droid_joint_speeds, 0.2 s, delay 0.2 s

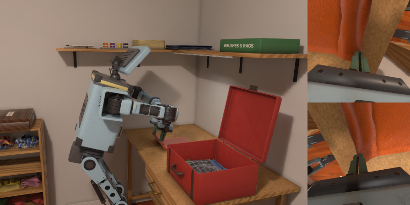R joints 97 6 -100 79 -85 82 -17, 412 22 81, -25 -1 -97, 97 -1 -25, 4. L joints 98 41 -102 102 92 -80 -30, 405 201 78, -25 0 -97, -97 1 25, 4. Torso joints 467. Base. Camera -176 -1782 767, 27 94 -21, 96 -27 2

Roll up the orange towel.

[0.01, 0.02, 0.00, 0.06, -0.01, -0.01, 0.04, 0.94, 0.01, 0.02, 0.00, 0.05, -0.01, 0.00, 0.04, 0.95, 0.000, 0.012, 0.000, 0.00]
